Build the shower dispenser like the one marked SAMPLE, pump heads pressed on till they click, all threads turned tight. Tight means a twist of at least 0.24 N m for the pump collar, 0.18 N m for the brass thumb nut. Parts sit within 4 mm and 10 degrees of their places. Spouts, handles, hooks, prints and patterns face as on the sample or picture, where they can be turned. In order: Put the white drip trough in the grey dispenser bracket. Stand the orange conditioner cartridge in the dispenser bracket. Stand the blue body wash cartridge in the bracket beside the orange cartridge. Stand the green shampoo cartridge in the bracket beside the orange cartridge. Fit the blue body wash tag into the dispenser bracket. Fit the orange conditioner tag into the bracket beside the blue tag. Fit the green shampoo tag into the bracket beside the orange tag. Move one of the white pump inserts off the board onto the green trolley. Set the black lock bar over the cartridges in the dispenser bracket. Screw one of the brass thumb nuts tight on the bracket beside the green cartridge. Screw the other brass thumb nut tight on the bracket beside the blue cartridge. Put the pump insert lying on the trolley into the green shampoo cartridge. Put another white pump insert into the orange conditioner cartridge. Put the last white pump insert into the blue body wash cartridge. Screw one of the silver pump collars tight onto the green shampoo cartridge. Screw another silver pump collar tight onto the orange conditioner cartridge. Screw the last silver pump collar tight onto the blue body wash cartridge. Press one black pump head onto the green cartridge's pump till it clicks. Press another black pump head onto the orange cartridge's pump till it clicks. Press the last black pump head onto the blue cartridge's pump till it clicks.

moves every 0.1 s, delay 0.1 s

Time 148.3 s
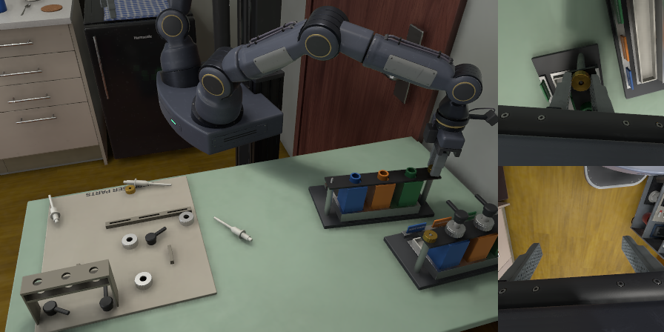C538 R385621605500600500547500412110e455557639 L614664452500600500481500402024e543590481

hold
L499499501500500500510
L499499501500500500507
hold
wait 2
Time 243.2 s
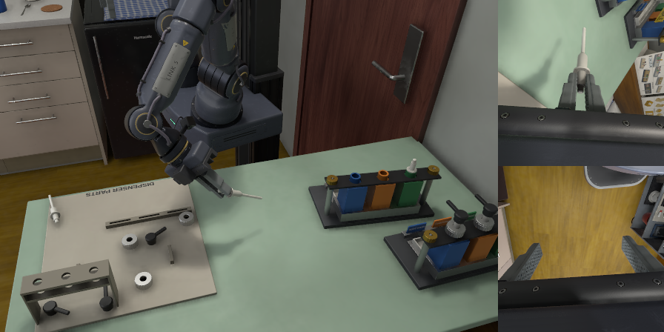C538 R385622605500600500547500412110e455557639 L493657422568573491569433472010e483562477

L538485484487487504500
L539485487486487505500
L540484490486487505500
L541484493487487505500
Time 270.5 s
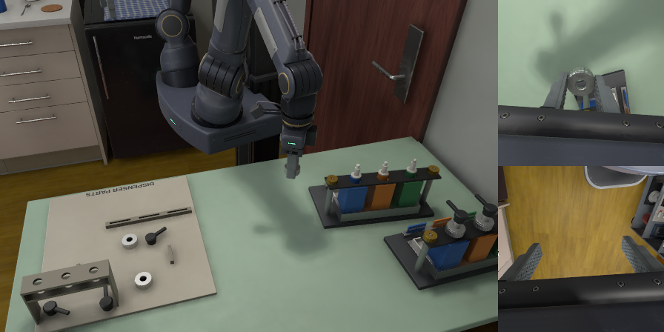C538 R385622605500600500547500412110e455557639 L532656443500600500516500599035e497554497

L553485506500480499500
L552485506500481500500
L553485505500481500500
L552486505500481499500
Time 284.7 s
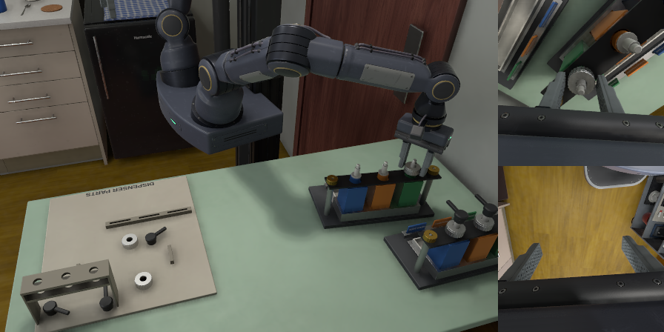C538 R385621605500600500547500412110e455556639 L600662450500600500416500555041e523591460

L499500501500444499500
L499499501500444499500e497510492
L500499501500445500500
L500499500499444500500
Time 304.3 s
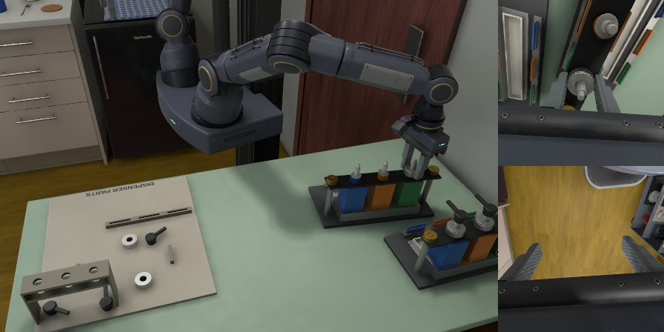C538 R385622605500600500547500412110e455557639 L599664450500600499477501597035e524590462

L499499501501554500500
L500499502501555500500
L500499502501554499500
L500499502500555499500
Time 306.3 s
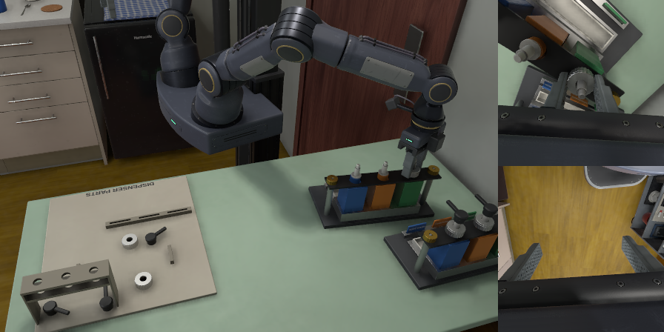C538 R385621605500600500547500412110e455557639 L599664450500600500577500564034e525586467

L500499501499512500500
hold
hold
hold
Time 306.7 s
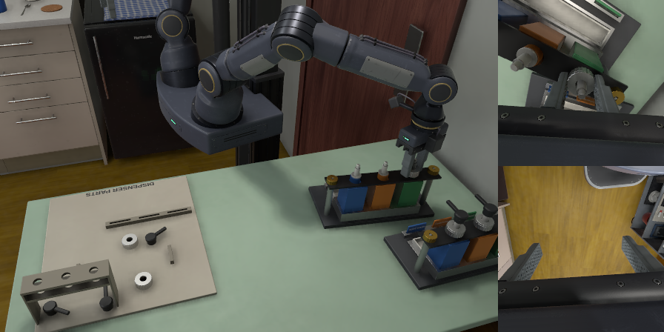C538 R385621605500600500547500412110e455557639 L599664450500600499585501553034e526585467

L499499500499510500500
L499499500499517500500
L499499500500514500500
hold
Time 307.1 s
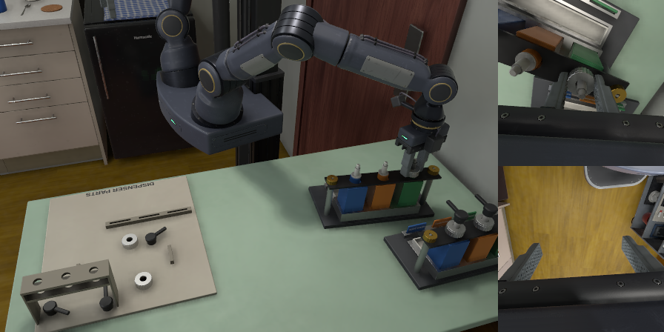C538 R385621605500600500547500412110e455557639 L599664450500600499590501543034e526585468

hold
L499499501499502500512
hold
hold
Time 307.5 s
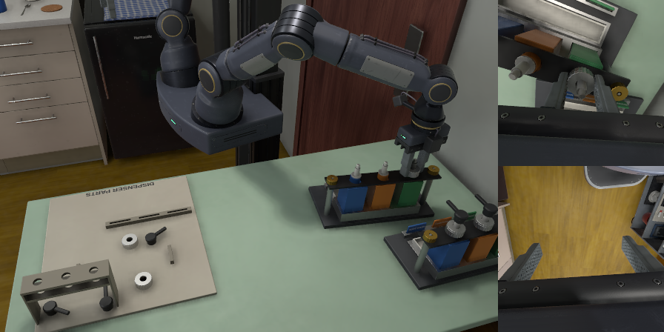C538 R385621605500600500547500412110e455557639 L599664450500600499592500540034e526585468

hold
hold
hold
L500497501
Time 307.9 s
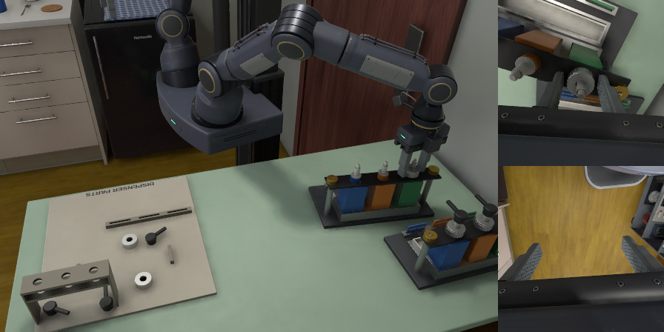C538 R385621605500600500547500412110e455557639 L599664450500600499592501538046e526584468

L499488501
L498477500
L492465498
L483461495500498500510
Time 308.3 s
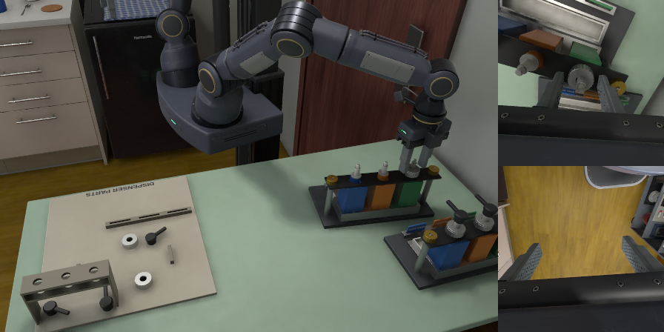C538 R385621605500600500547500412110e455557639 L599658450500600499593501538046e524581469

L469466488500495500500
L457478484500492501500
L450490481500490501500
L448498481500489500500
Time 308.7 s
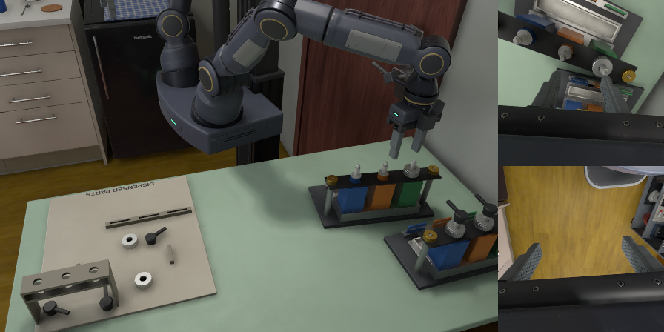C538 R385621605500600500547500412110e455557639 L588646445500600499590501544056e515574471

L448504481500488500500
L449507481500488500500
L449510481500489501500
L450511481500489501500
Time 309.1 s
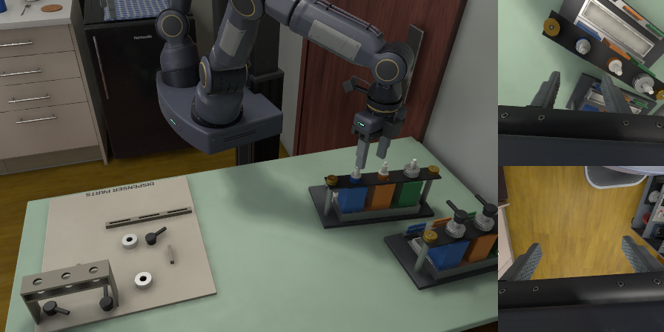C538 R385622605500600500547500412110e455557639 L564648436500600499580501560056e501564478

L449511481500489500500
L449511481500489500500
L450511481500489500500
L451511481500489501500
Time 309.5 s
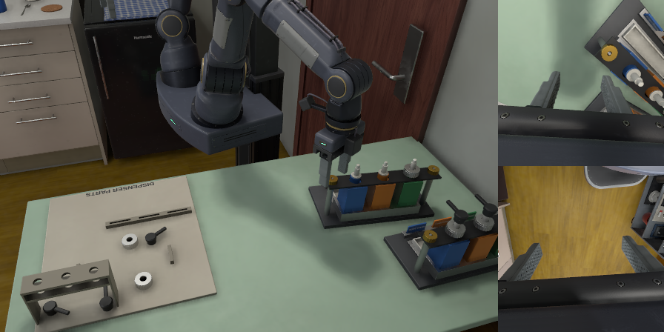C538 R385622605500600500547500412110e455557639 L545653429500600499571501570056e497561482

L449511481500488501500
L449511481500488500500
L448511481500489500500
L449511480500489500500
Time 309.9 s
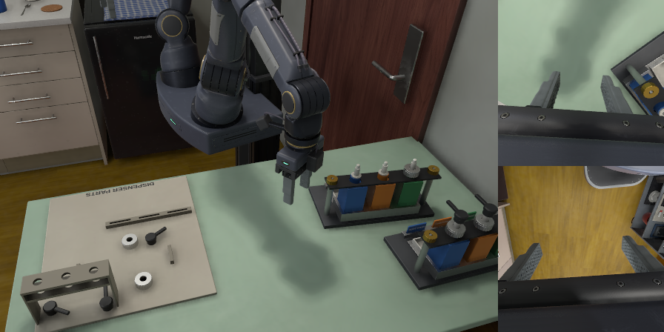C538 R385622605500600500547500412110e455557639 L521658420501600499557500582056e492560481

L450511481500488501500
L449511481500488501500
L451510481500489500500
L449511481500489500500
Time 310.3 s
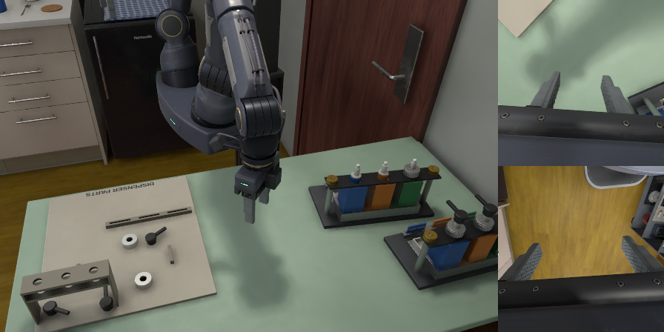C538 R385622605500600500547500412110e455557639 L500663411500600500543500590056e486563476

L450511481499489500500
L450511482499489500500
L450511481500489500500
L451511481500489501500
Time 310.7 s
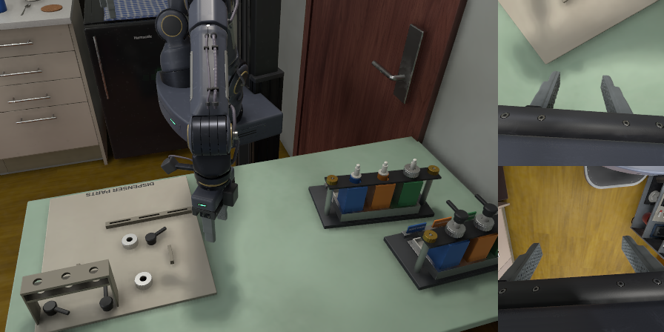C538 R385622605500600500547500412110e455557639 L482667404501600499530500596056e479567471

L451513482499488501500
L451514482499489500500
L452518482500489500500
L457520484500490500500
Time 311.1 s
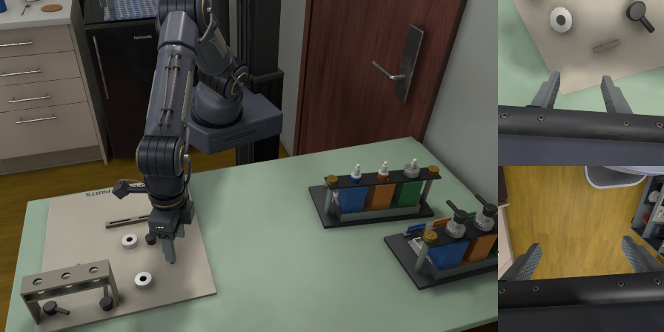C538 R385622605500600500547500412110e455557639 L458674395501600500512500599056e464578462

L467519488499492501500
L478516492499496501500
L490509496
hold
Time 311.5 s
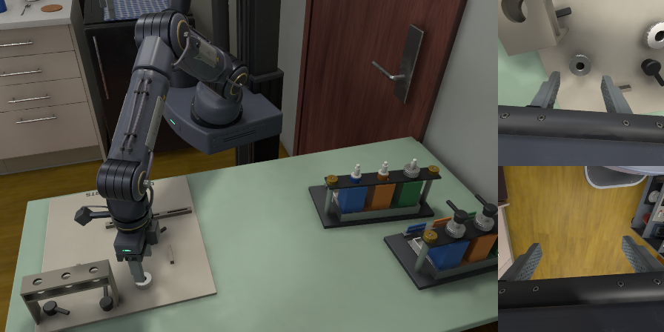C538 R385622605500600500547500412110e455557639 L445682390501600500502500600056e457585458

L501499501500500500500
hold
hold
hold
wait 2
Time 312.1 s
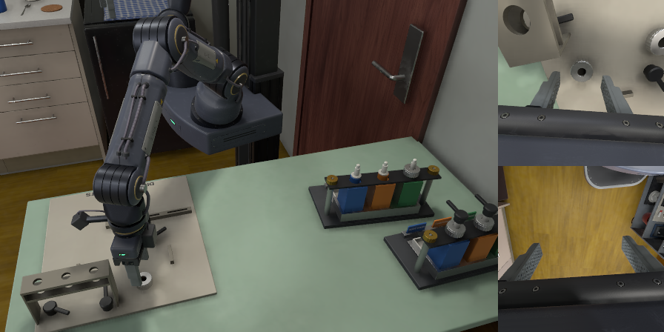C538 R385622605500600500547500412110e455557639 L445682390501600500502500600056e457586457

L502498501
hold
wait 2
L501506502
L501513502500499501500
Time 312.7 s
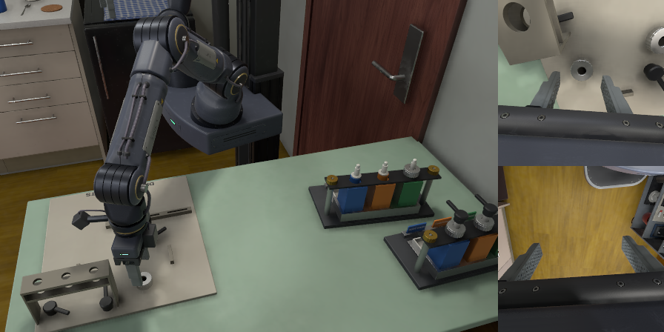C538 R385622605500600500547500412110e455557639 L446683390501600500502500600056e457586457

L501519502
L501519501
L501517501
L501512501
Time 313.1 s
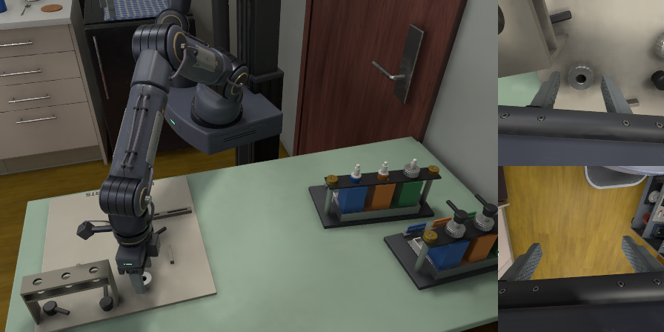C538 R385622605500600500547500412110e455557639 L446690390500600500501500600056e457588456

L500505501
hold
L500499501
L500499501499500500476
hold
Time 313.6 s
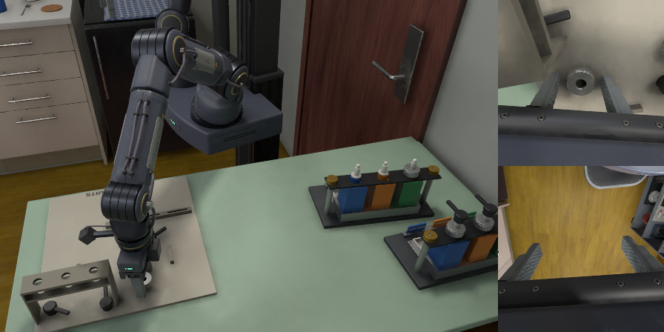C538 R385622605500600500547500412110e455557639 L446692390500600500501500600056e456590455

hold
L501499501
hold
hold
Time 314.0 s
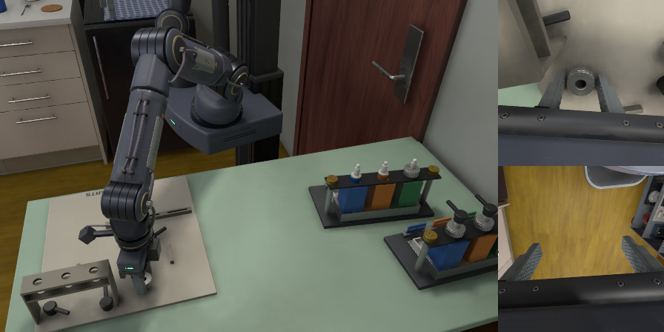C538 R385622605500600500547500412110e455557639 L446692390500600499501501600036e456590455

hold
hold
L501491501500500500496
L504483502500499500500
L515478507500498500500
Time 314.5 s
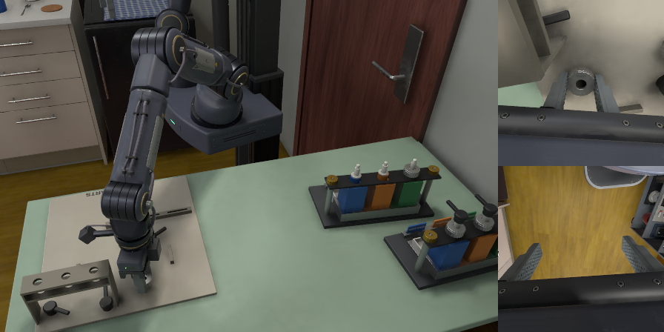C538 R385622605500600500547500412110e455557639 L446692390500600499501501600034e456589455

L528478513500497500500
L539478517500495500500
L546479520500494500500
L549481522501493500500
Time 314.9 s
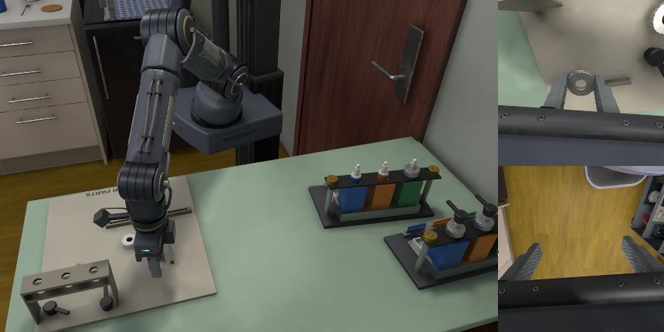C538 R385622605500600500547500412110e455557639 L456683394500600499496501600034e462580460

L552482522501492500500
L550483522500493500500
L552482522500492500500
L551483522500492500500
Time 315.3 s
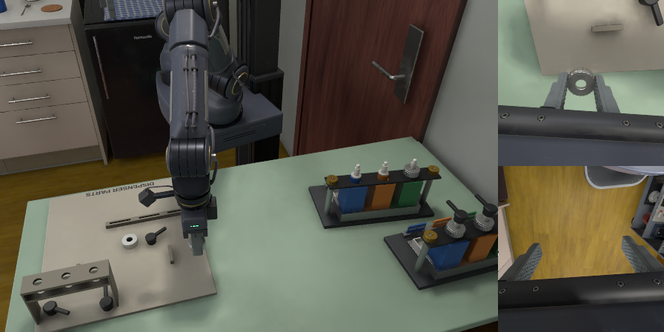C538 R385622605500600500547500412110e455557639 L477675403500600499486501599034e473570467

L551483522500492499500
L550483522501493499500
L549483522501493500500
L551483522500492500500
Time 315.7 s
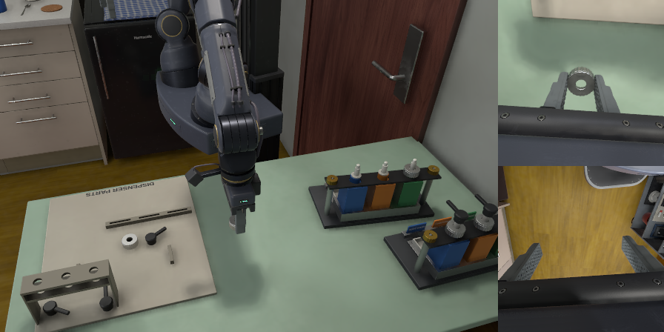C538 R385622605500600500547500412110e455557639 L498668412500600499475501597034e482564474

L552483522500492500500
L552483522500492500500
L550483522500493500500
L551483522500493499500
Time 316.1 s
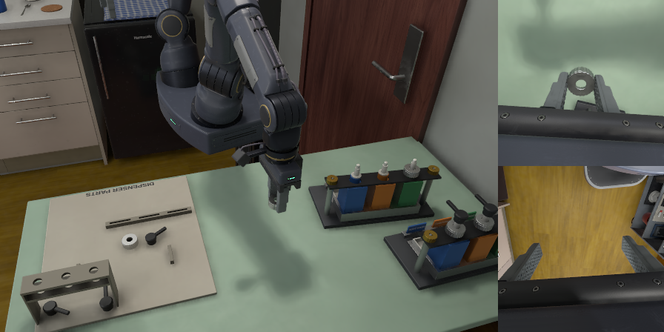C538 R385622605500600500547500412110e455557639 L522661422500600499463500593034e491560481

L550484522501493499500
L550484521500492500500
L550484522500492500500
L550483522500493500500
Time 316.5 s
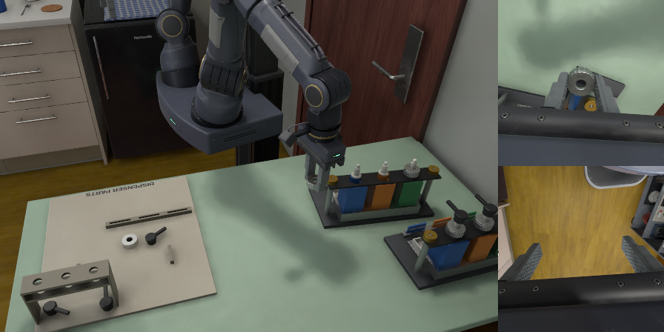C538 R385622605500600500547500412110e455557639 L543654431500600499453500588034e494561480

L551484522500493500500
L551486522500492500500
L552489522500492499500
L550495521500493499500
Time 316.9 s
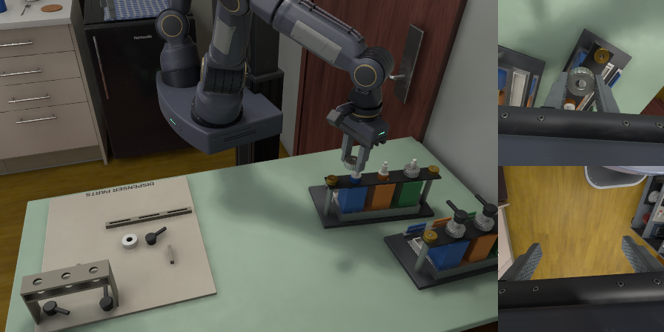C538 R385622605500600500547500412110e455557639 L562649439499600500445500583034e498565475

L546502520500493499500
L532509514
L518512508
L506508504500500500500
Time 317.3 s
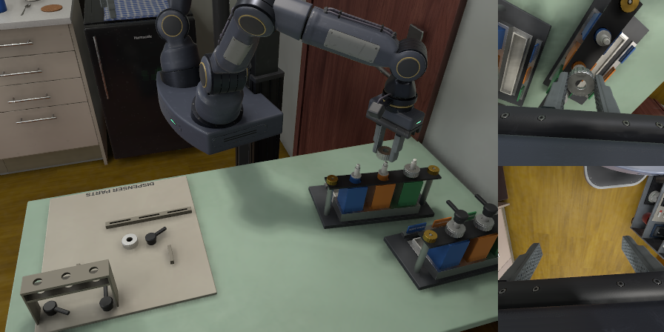C538 R385621605500600500547500412110e455557639 L581650447500600500437500578034e508574468

L501503502
hold
hold
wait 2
L498499500
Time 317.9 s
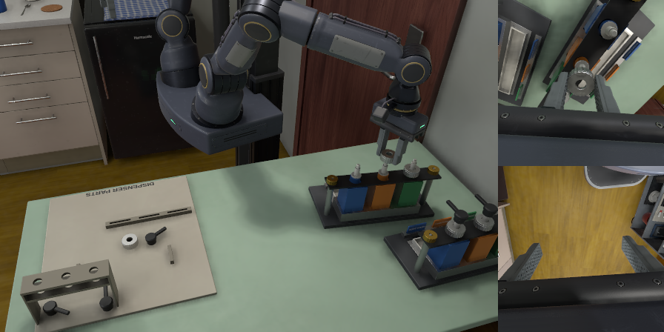C538 R385622605500600500547500412110e455557639 L582652447500600500438500578034e509574467

hold
hold
hold
L499500501
L498502501
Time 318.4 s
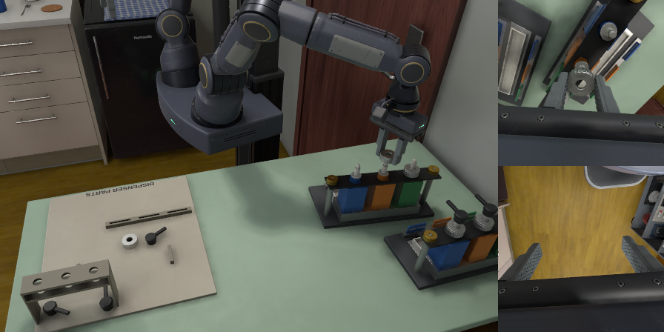C538 R385621605500600500547500412110e455557639 L582652447500600500438500578034e509574467

L497504501
L498504501
L499504501
L500505501
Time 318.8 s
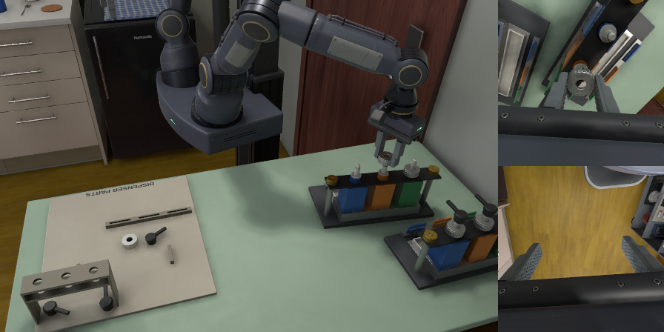C538 R385622605500600500547500412110e455557639 L581654447500600500438500578034e508574467

L500505501
L500504501
L499504501
L499505501
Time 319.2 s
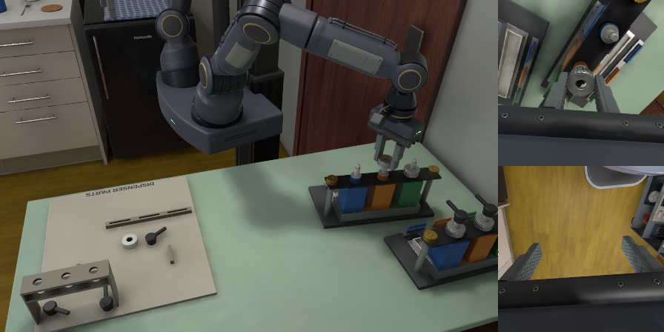C538 R385621605500600500547500412110e455557639 L581656447500600500438500578034e509575466

L499505501
L500504501
L500504501
L500505500
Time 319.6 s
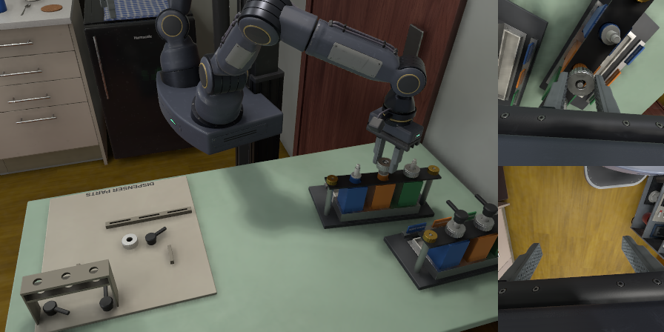C538 R385621605500600500547500412110e455557639 L581658447500600500438500578034e509576466

L499505500
L499504501
L499505501
L499499500
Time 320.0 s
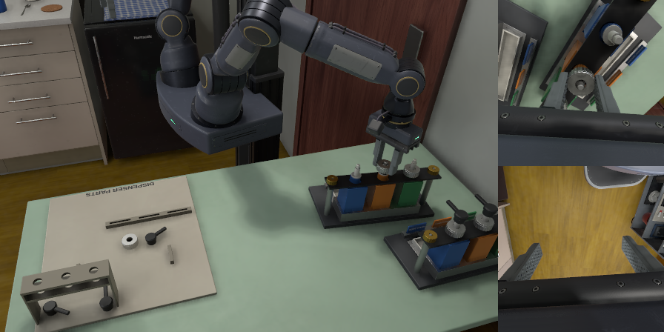C538 R385622606500600500547500412110e455557639 L581659447501600500438501578034e509576465

hold
hold
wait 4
L500499502
hold
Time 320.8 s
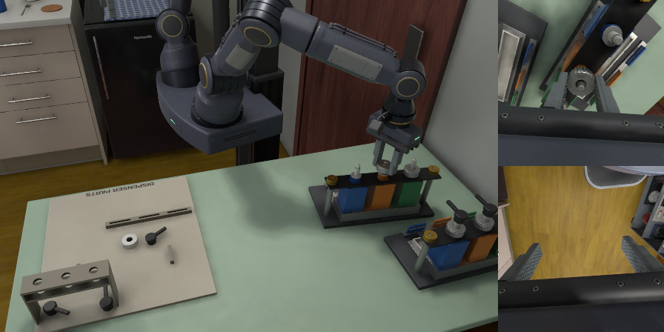C538 R385621605500600500547500412110e455557639 L581659447500600500438500578034e509576465

L500501502
L500503501
L500504501
L499504501
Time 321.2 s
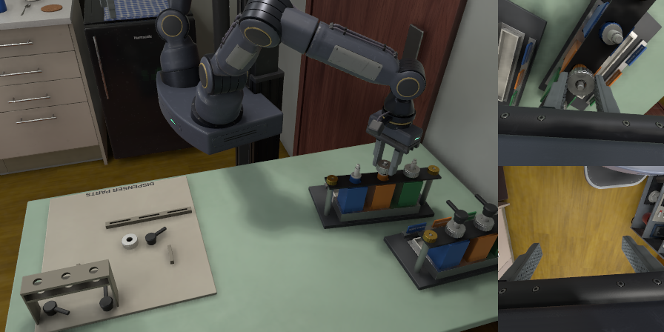C538 R385621605500600500547500412110e455557639 L582660447500600500438500578034e509576465

L499504501
L499504500
L500504500
L500504501
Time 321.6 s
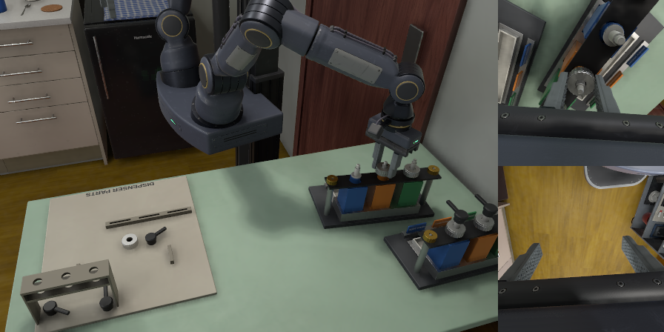C538 R385621605500600500547500412110e455557639 L582662447500600500438500578034e510577465

L499504501
L498506501
L500499501500500500500
L499499501
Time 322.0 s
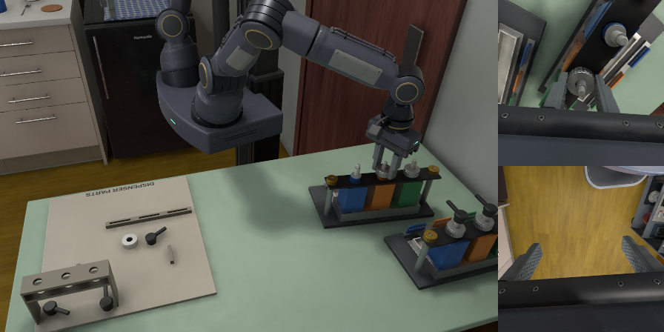C538 R385622606500600500547500412110e455557639 L582662447500600499438501578034e510577465

hold
hold
hold
hold
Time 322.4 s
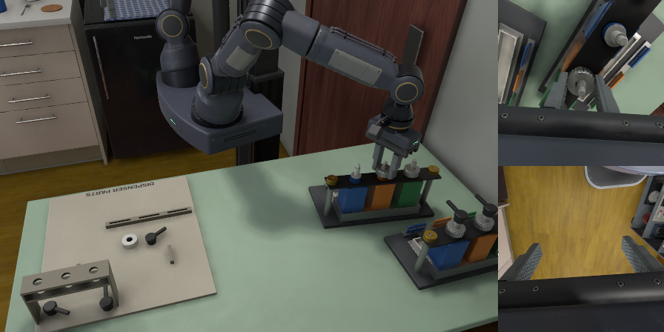C538 R385622605500600500547500412110e455557639 L582662447500600499438501578034e510577465

L499500501501521500500
L499500501501542500500
L499500501500552500500
L499500502500554500500
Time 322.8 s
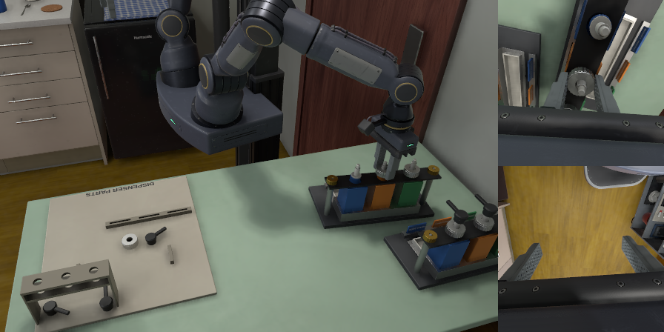C538 R385621605500600500547500412110e455557639 L582662447500600499480501598034e511576467

L499500501501554500500
L499500501501553500500
L499500501501553500500
L499500502500553500500
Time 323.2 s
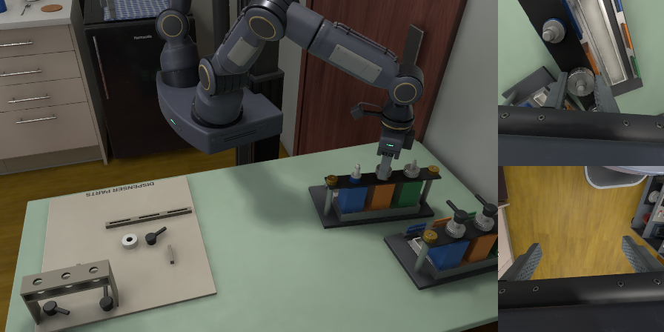C538 R385622605500600500547500412110e455557639 L582662447500600500546500589034e512574469

L499500502500554500500
L499500501500552499500
L499500501500540499500
L499500501500526499500
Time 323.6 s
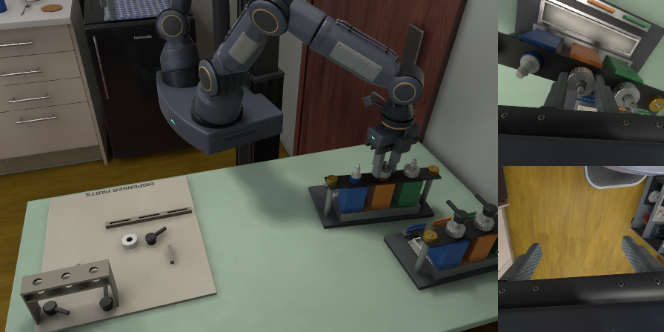C538 R385621605500600500547500412110e455557639 L582663447500600499596500529034e514572473

L499500501500519500500
L499500501500518500500
L499500501500517499500
L499500501500519499500
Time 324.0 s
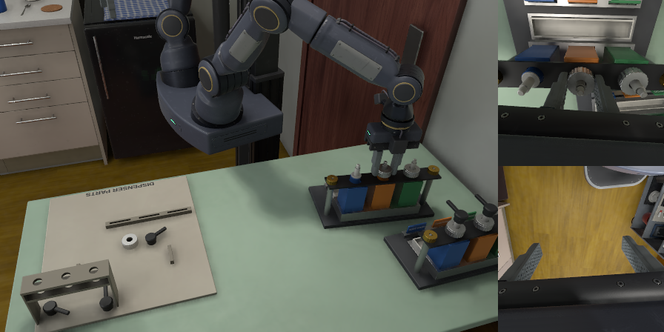C538 R385621605500600500547500412110e455557639 L582663447500600500600500503034e515572474

L499500501500532500500
L499500501500545499500
L499500501500551499500
L500500501500552500500
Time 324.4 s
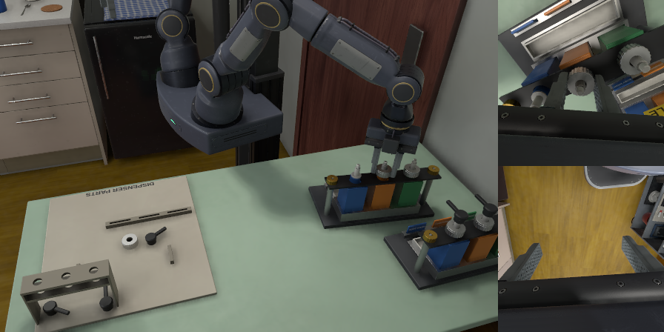C538 R385621605500600500547500412110e455557639 L582663447500600500590499456034e516571475

L500500501500553500500
L499500501500554499500
L499500501500554499500
L499500501500549500500
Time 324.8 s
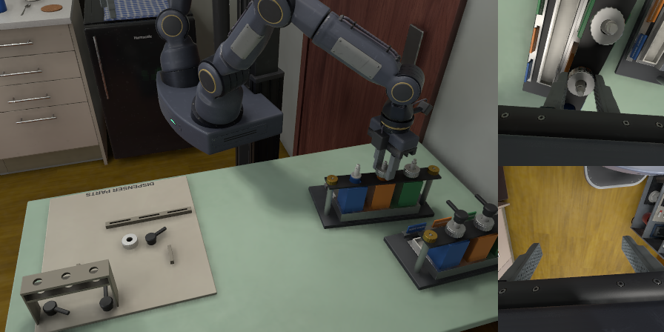C538 R385621605500600500547500412110e455557639 L582663447501600500534499406034e517570477

L499500501500533500500
hold
hold
hold
